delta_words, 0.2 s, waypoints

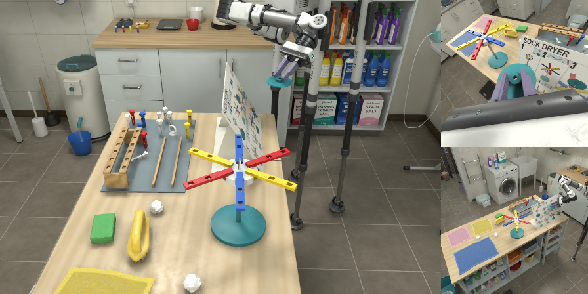R 197 542 1209, -61 55 -56, -67 1 74, 26. Base. Camera 1741, 0 57 82, 100 1 0

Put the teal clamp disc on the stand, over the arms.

R right 0 close 26 B486536485
